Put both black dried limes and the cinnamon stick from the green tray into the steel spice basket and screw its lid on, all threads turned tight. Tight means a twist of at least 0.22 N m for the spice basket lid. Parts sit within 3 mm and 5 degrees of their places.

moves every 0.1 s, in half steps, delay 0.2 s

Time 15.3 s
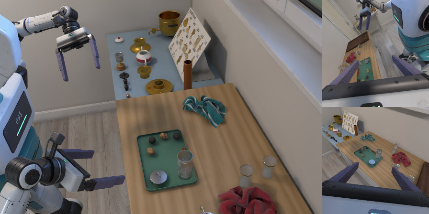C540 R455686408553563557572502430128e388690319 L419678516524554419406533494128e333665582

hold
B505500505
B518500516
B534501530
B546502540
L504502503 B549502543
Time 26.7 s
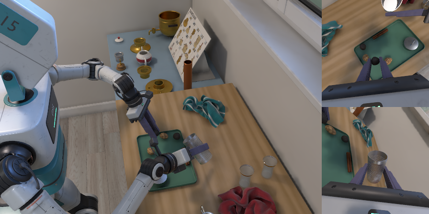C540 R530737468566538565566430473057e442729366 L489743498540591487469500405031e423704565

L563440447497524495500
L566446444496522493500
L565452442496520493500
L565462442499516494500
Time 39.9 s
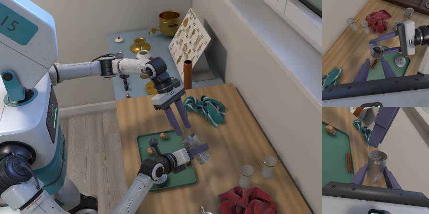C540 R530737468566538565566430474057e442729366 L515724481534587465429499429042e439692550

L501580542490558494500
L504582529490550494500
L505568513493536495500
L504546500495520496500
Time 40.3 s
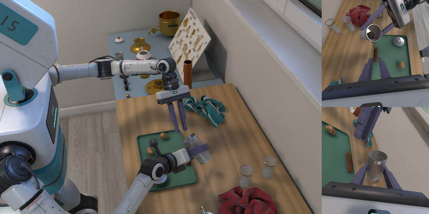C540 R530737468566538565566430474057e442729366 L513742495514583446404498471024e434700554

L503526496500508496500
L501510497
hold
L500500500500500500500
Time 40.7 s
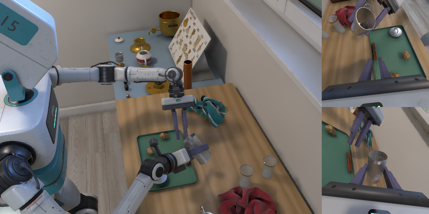C540 R530737468566538565566430473057e442729366 L514750495509581442401500485024e435703551

hold
L500500500
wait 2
L500512487
L500524473
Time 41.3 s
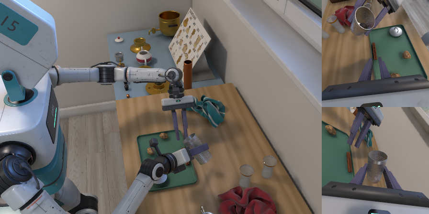C540 R530737468566538565566430474057e442729366 L514750495509581442401500485024e435703551

L502532470
L502530474
L502518486
L499508494
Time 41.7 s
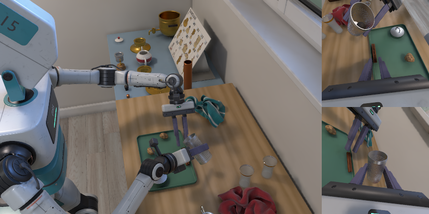C540 R530737468566538565566430473057e442729366 L514756489509581442401500485024e436705547

L489502497
L480500497
L486500498
hold
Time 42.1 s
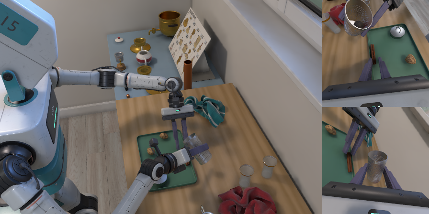C540 R530737468566538565566430473057e442729366 L513757488509581442401500485024e435706548

L500508500
L500514500500500500487
L499512498
hold
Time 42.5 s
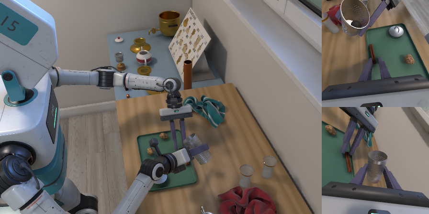C540 R530737468566538565566430474057e442729366 L512759488509581442401500485024e434707549

hold
hold
L500500500500500500496
hold
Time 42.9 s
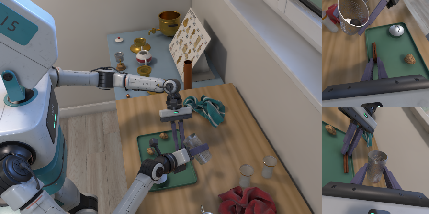C540 R530737468566538565566430474057e442729366 L512760488509581442401500485014e434708549

L500500500500500500496
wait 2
L497466504507494501500
L495432507516488501500
L486410516528480502500
L477406521532474501500e506448524
L468406521536470500500e508448516
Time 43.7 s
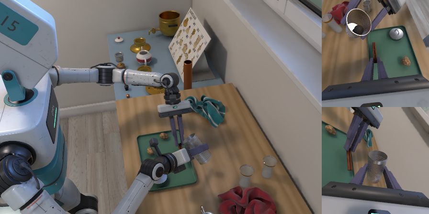C540 R530737468566538565566430473057e442729366 L511750489512585450402502478014e434704552

L463410516538468499500
L463410508537466497500
L468410494537466497500
L485416472534468496500e546408441
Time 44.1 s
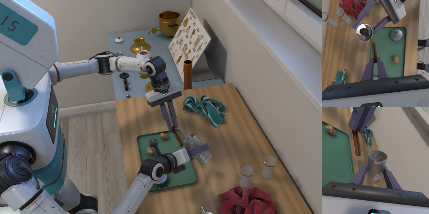C540 R530737468566538565566430474057e442729366 L504730493523595478410512458014e435692555

Re499500498 L508426453529472494500e543390426
L519452454520480494500e530408431
L522480464512488496500e517446446
L517496480e508476471
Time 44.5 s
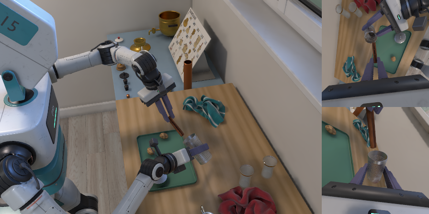C540 R530737468566538565566430473057e442729366 L502713486528596507422527444014e444673544

L509500491
hold
hold
hold
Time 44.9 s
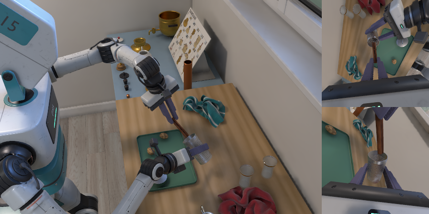C540 R530737468566538565566430474057e442729366 L505712483529595511424530442014e446665537

L516516487499500498500
L532530475498502496500
L540540468498502496500
L540542468
L537540472
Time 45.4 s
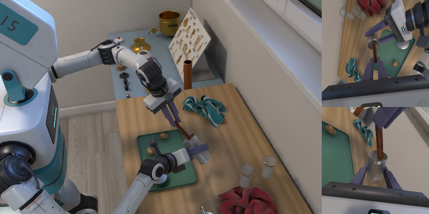C540 R530737468566538565566430474057e442729366 L508715480530595510424530442014e447667534

L533536476499500498500
L523526484
L513516491497500499510
L507506496499500498507
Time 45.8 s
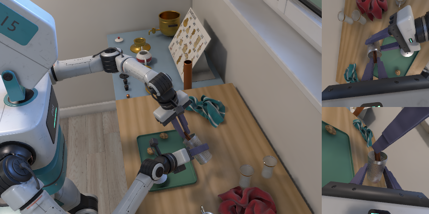C540 R530737468566538565566430473057e442729366 L517724473530595510424530442014e450671524

L502502499
hold
hold
hold
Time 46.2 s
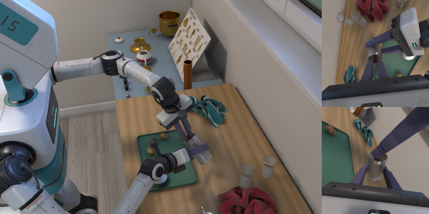C540 R530737468566538565566430474057e442729366 L518726473531595509424530442021e450672524

hold
hold
L484490508499500503500
L467482515497498504540
L447482516495494507540
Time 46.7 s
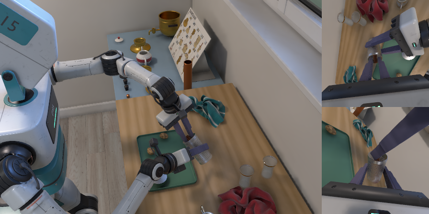C540 R530737468566538565566430473057e442729366 L518726473531595509424530442021e450672524

R500500500502498504500 L432492512494490510540
R499502494513492516500 L427504502493488513540
R498502487522486529500 L428516487494486514540
R502502481526482538500e518462470 L437526474495486516524
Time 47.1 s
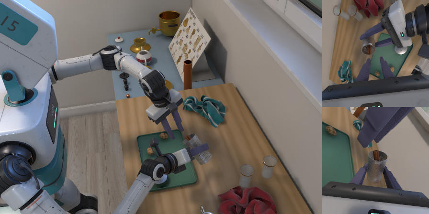C540 R530737468562539568571435473057e443727364 L504723476524597506427523436057e448672534

R502502481526482543500e513480491 L447532462493488517500
R500500482525482545500e513490507 L458536454493486517500
R498498483525480548500 L467542449495486516500
R497498481522480552500 L478546444496488513500
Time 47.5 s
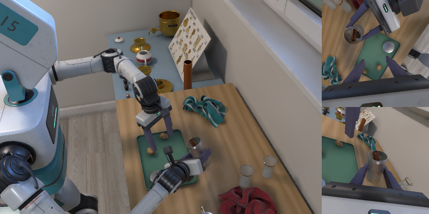C540 R530738464543540581588461473057e445722360 L493729469514599504431512429081e448675533

R495498482518480552500 L485548445496488513500
R496496484514482545500 L491548453495490512500
R497498486509486536500 L497546463496492506500
R498500492505492522500 L499538476497496504500
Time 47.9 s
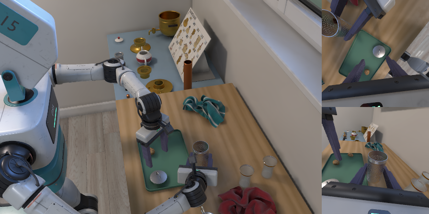C540 R530738460515538591599500484057e451719366 L488739458503600502437503422081e450680523

L498526487
L500516496
R500500500 L502508499
hold
